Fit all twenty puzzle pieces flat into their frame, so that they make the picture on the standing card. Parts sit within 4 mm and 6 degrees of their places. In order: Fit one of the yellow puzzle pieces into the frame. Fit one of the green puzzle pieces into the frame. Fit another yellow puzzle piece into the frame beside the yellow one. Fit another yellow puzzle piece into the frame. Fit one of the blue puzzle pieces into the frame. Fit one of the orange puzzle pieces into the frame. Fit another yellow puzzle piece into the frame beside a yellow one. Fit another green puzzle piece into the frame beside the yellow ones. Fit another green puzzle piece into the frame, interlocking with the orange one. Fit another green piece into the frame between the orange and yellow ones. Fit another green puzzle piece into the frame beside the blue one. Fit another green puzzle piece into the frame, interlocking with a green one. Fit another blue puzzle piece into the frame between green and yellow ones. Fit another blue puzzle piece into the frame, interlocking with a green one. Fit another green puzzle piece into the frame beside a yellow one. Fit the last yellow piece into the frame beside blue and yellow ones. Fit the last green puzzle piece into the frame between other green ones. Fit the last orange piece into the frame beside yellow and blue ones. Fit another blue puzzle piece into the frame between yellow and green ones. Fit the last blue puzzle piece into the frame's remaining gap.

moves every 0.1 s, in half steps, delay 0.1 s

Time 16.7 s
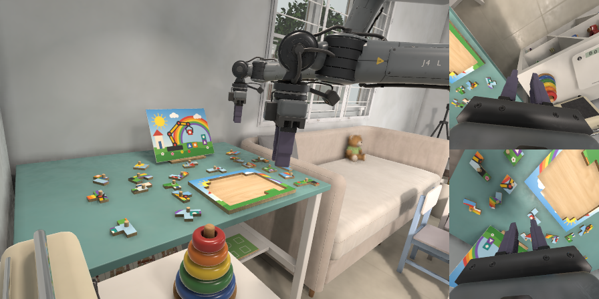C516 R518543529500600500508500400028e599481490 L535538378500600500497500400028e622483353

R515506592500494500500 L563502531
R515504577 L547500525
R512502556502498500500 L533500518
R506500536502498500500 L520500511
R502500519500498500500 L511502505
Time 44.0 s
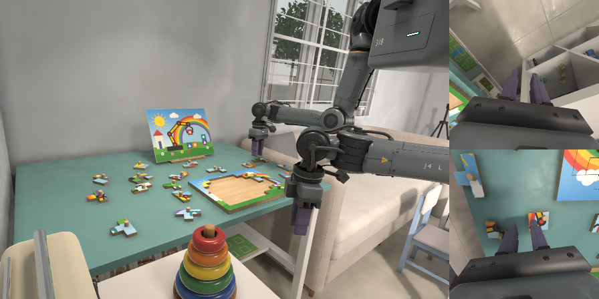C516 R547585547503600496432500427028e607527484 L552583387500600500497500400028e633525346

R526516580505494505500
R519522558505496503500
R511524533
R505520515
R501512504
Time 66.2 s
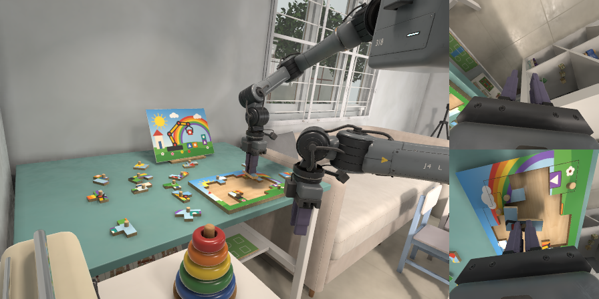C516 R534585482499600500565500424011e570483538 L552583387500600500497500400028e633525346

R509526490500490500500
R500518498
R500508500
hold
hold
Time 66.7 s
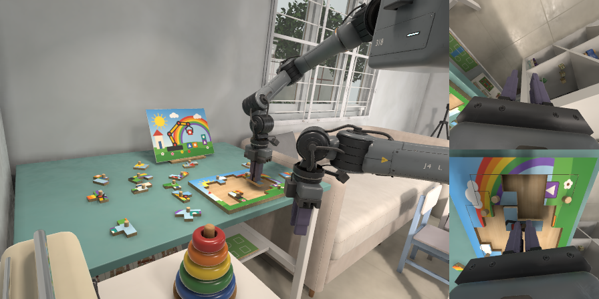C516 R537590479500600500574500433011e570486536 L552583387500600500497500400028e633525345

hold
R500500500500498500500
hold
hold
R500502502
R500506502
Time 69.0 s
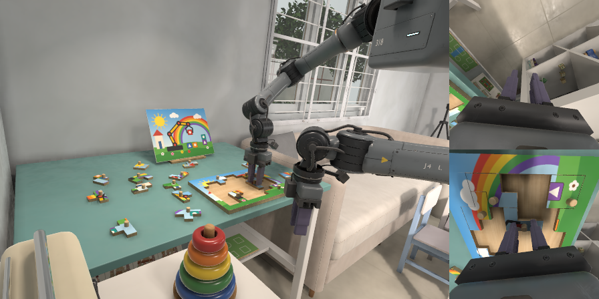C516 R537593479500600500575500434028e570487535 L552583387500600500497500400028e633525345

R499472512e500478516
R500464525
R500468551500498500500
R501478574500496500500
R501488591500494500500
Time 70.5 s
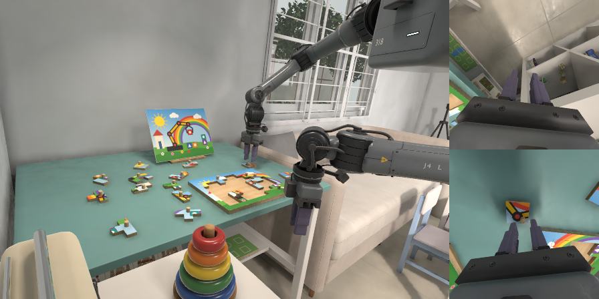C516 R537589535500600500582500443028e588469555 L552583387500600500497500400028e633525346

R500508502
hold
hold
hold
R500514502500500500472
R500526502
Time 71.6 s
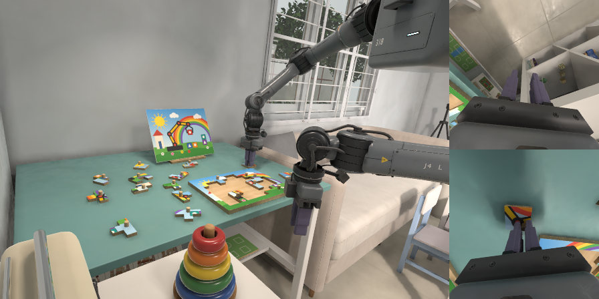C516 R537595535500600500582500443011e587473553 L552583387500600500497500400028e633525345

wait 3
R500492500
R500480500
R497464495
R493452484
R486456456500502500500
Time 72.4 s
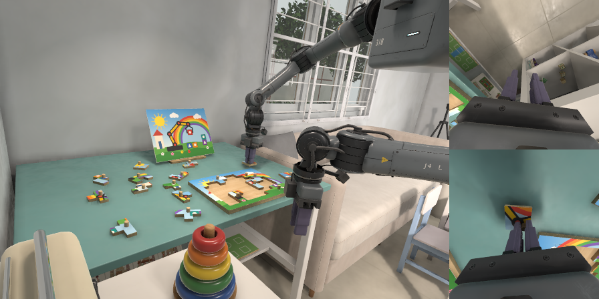C516 R537590535500600500582500443011e588470555 L552583387500600500497500400028e633525346

R474470426
R467486404
R466496400500502498500e445524464 L499500498
R464498397e440526457
R464500397500502500500e442528451
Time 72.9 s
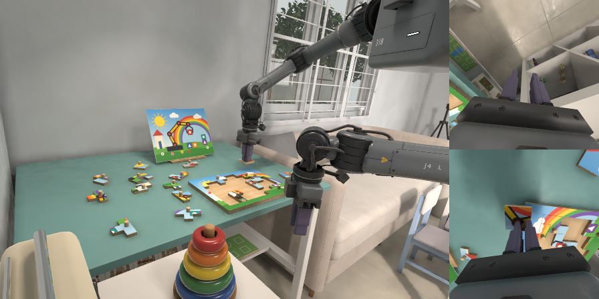C516 R530583515500600500582500442011e580472550 L552583387500600500497500400028e633525345

R465500395
R465500395500502500500
R465500395
R465500395500502500500
R464500397
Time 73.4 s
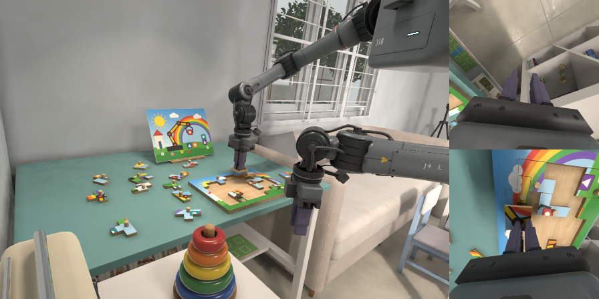C516 R520583486500600500581500441011e565481535 L552583387500600500497500400028e633525345

R464502399500502500500e449516420
R469512413e456514424
R477522431500502500500
R487526460
R495524485
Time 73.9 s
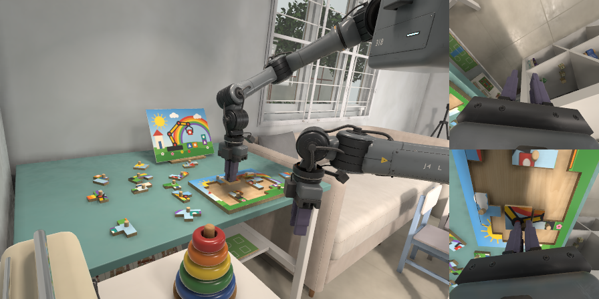C516 R512586461501600500579499439011e553486514 L552583386500600500497500400028e633525345

R499518498
hold
R500502500
hold
hold
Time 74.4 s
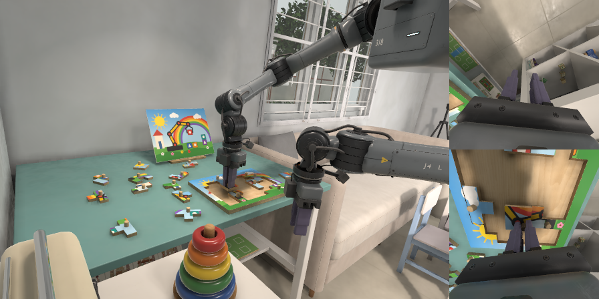C516 R511590459500600500579500439011e552488511 L552583387500600500497500400028e633525345

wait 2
R500504500
R500508500500502500500
R500512500
R498514500
R500512500
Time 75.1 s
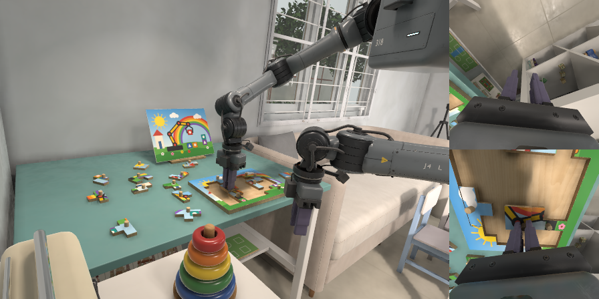C516 R511592459500600500579499438011e552488510 L552583387500600500497500400028e633525346

R500508500
hold
hold
hold
R500500500500500500517
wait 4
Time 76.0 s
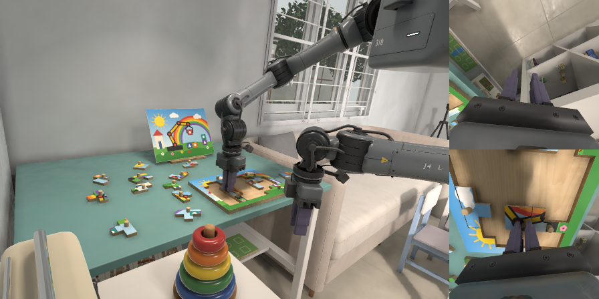C516 R511593459500600500579500438011e553489510 L552583387500600500497500400028e633525345

hold
hold
hold
R500496500
R500490500
R504480501
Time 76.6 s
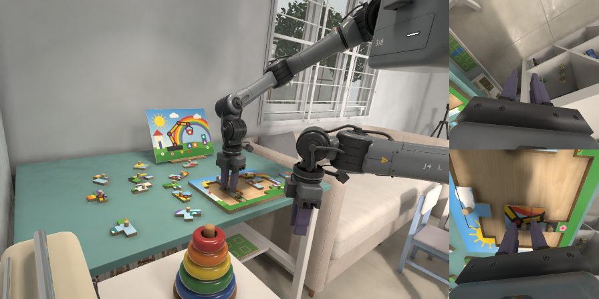C516 R511593459500600500579500438028e553489510 L552583387500600500497500400028e633525346

R515468499
R534464496
R557472493
R578482490
R591492488e524506530
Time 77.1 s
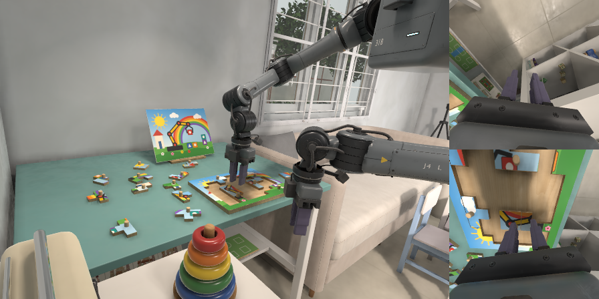C516 R521585458500600500579500438028e555488516 L552583387500600500497500400028e633525346

R595498489500500500500
R595498489
R591496488
R580496490
R561498492
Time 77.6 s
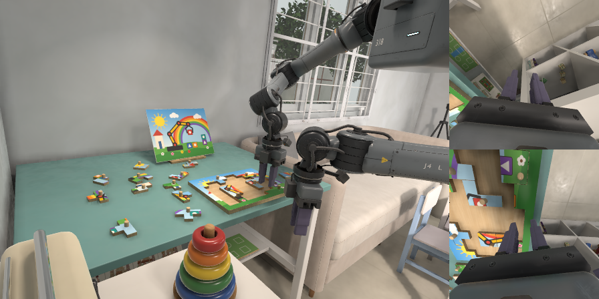C516 R546583455500600500579500438028e562491523 L552583387500600500497500400028e633525346

R540498495
R523498497
R511500498
R504500501
hold
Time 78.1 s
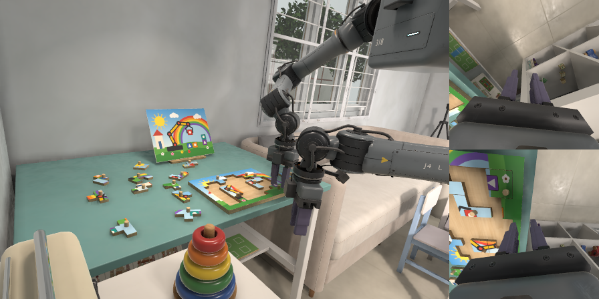C516 R554583454500600500579500438028e565493524 L552583387500600500497500400028e633525346

R500500500
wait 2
B500501498
B500501492
B501502483
B501503473
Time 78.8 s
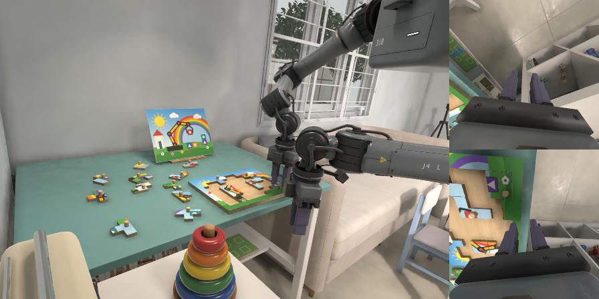C516 R555583455500600500578500437028e566493525 L552583387500600500495500400028e632525345

B502504464
B502505456
B502506449
B503507442
B503507436
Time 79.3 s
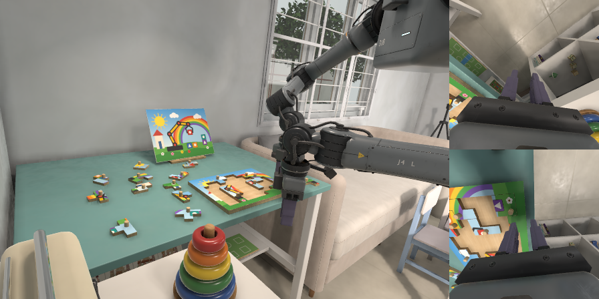C516 R560583463500600500567500425028e581493530 L546583397500600500479500402028e620525343

B503508431
B504508426
B504509423
B504509421
B504509420
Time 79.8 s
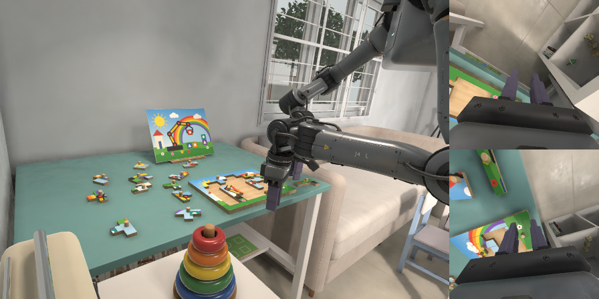C516 R573583475500600500544500410028e610493534 L541583416500600500453500412028e598525343

B504509420
B504509420
B504509423
B504509426
B503508430
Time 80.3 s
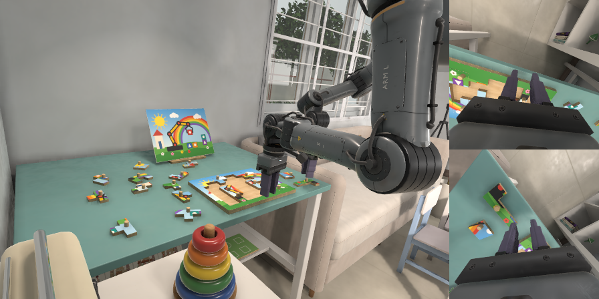C516 R590583484500600500515500401028e643493528 L542583436500600500429500430028e574525350

B503507435
B503506441
B502506448
B502505455
B502504463
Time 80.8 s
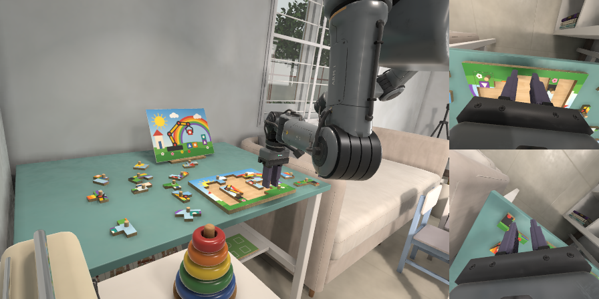C516 R604583487500600500492500400028e667493517 L546583451500600500415500448028e557525361

B501503472
B501503481
B500502490
hold
hold
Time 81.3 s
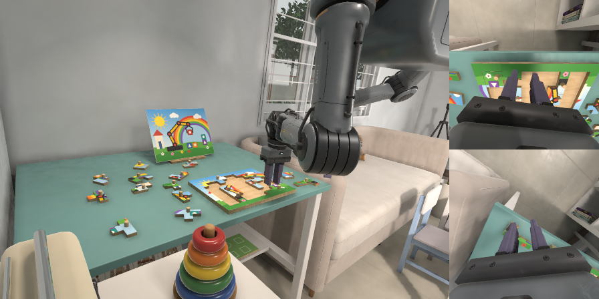C516 R608583487500600500484500401028e675493511 L548583456500600500411500455028e551525366

hold
hold
hold
hold
L492500500
L482500500
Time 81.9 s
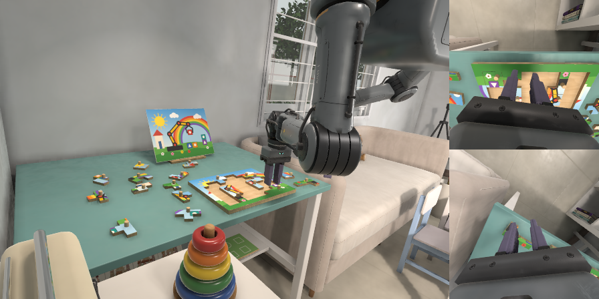C516 R609583487500600500484500401028e675493511 L548583456500600500411500455028e551525366

L465502500500498500500
L447502500500496500500
L428502500500496500500
L414502498500496500500
L403502500500496500500
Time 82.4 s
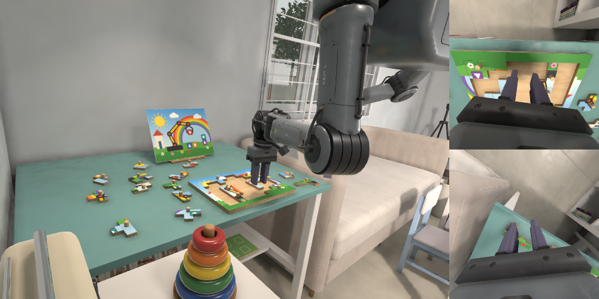C516 R609583487500600500484500401028e675493511 L534583456500600500412500452028e555525367

L397500501500496502500
L395502500500496502500
L391502499500496502500
L391500499500494500500
L391500499500494502500
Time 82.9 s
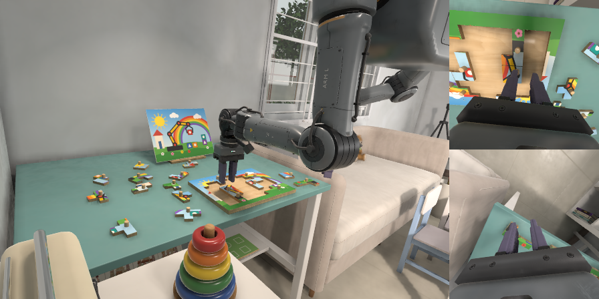C516 R609583487500600500484500401028e675493511 L506584456500600500414500449028e557527379

L393500500500494502500
L392500497
L391500499500496500500
L391500499500494502500
L391500499500494502500
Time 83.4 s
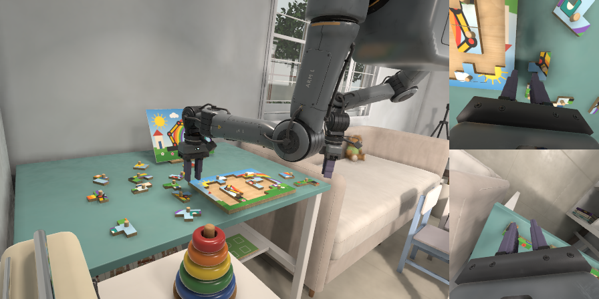C516 R609583487500600500484500401028e675493511 L476584455501600500417500445028e545527394

L392500497500496502500
L394500498500496500500
L395502500500494500500
L405508500
L420516498501496502500
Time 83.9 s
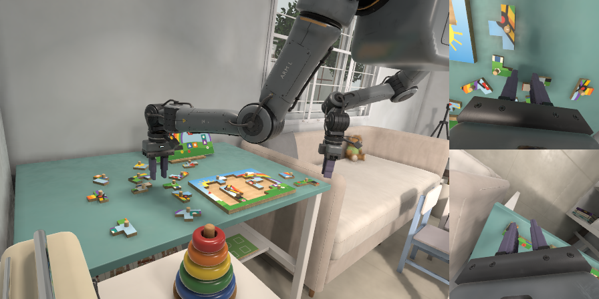C516 R609583487500600500484500401028e675493511 L447585455501600499420500441028e524521406

L449524498
L473524500
L491518502
L498510500
hold
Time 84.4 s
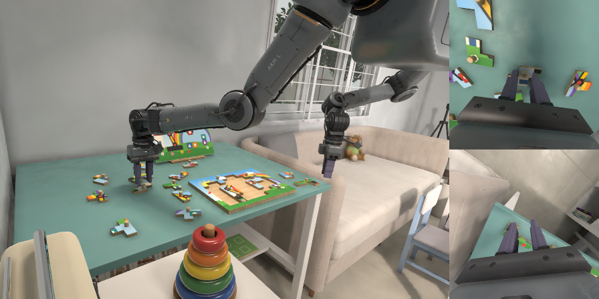C516 R609583487500600500484500401028e675493511 L437590455500600500420500440028e513515410

hold
hold
L500514500500500500472
L500526500
L500520500
L500510500
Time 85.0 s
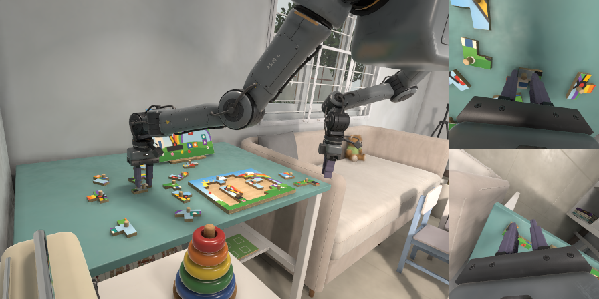C516 R609583487500600500484500401028e675493511 L437593455500600500420500440028e512515410

hold
hold
L500500500
hold
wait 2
L500492500
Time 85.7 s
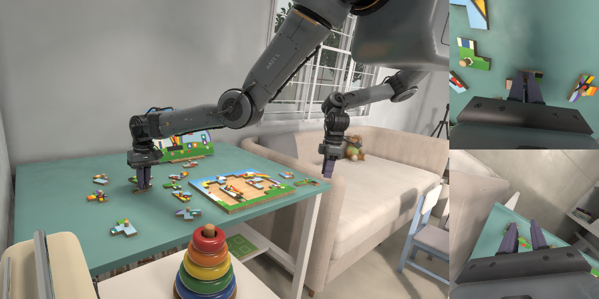C516 R609583487500600500484500401028e675493511 L437595455500600500420500440011e512514410

L500482500
L504468499500496500500
L513456499500492500500
L539458499498476500500
L569466496498460500500
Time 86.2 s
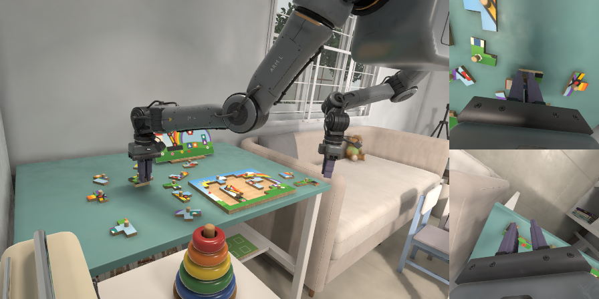C516 R608583487500600500484500401028e675493511 L439587454499600500424500435011e515516409

L592482495500448498500
L600496493500442498500
L604502494498438500500
L604502495498438500500
L606502494500438498500
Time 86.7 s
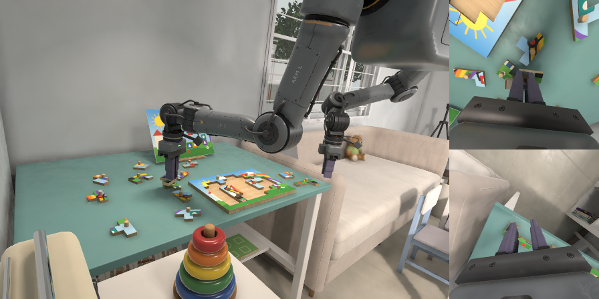C516 R609583487500600500484500401028e675493511 L464583453499600499466499406011e534525400

L604500494500438498500
L604500494500438500500
L604502494500438500500
L602504493500438498500
L598506494500440498500
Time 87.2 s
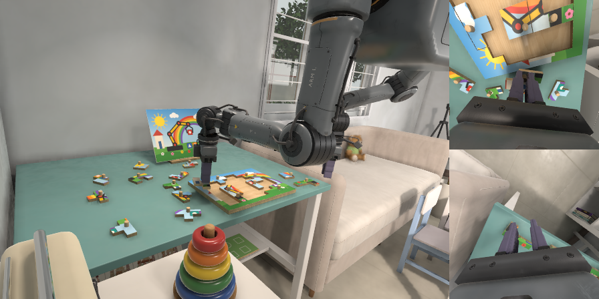C516 R609583487500600500484500401028e675493511 L493583451500600500525500403011e548528385

L581514494500450500500
L563522496500462500500
L535526498500478498500
L512524501
L502516500
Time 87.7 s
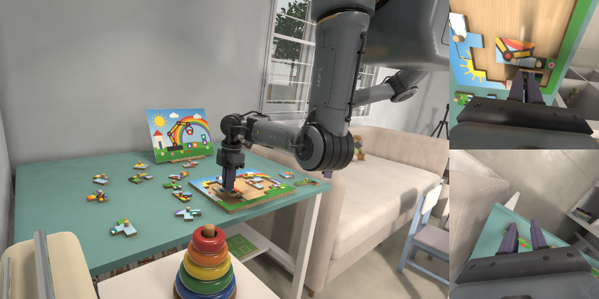C516 R609583487500600500484500401028e675493511 L510588450500600500558500418011e553527377

hold
hold
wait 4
L500504500
L500508500
L500512500
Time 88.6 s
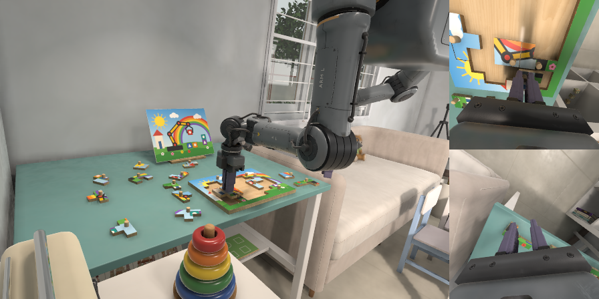C516 R609583487500600500484500401028e675493511 L510590450500600500557500418011e556527379

L500514500
L502512500
L500508500
hold
hold
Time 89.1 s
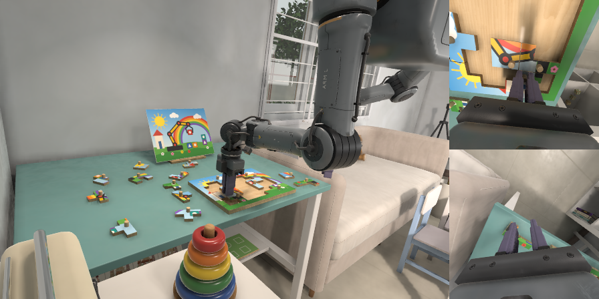C516 R609583487500600500484500401028e675493511 L510593450500600500557500418011e559527381

hold
L500500500500500500517
hold
hold
hold
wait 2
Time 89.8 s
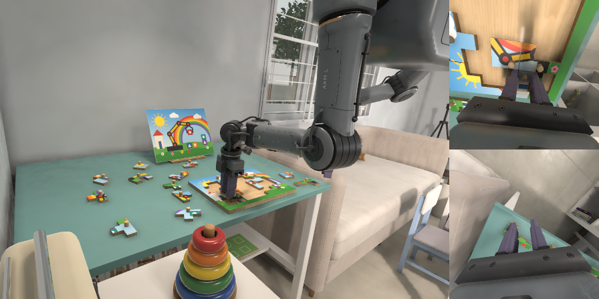C516 R609583487500600500484500401028e675493511 L510593450500600500557500418028e559527381

L500496500
L500488500
L493476496500502500500
L481466485
L464466471500504500500
L443474454498506500500
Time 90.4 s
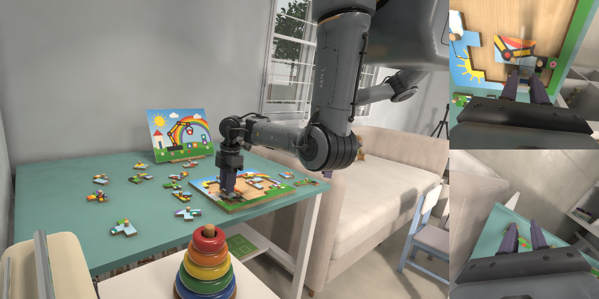C516 R609583487500600500484500401028e675493511 L508588449500600500557500417028e555527377

L429486442498508500500
L420494436500510500500
L417500433500510500500
L415500433500510500500
L413500432500510500500
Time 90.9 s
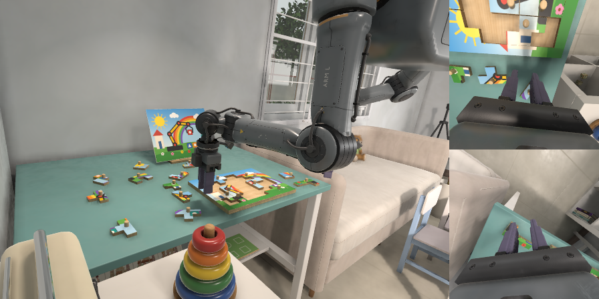C516 R609583487500600500484500401028e675493511 L489584433501600500550500413028e555527378

L413500432500510502500
L415500433500510502500
L415500431498510501500
L414500430498508501500
L414500430500508502500
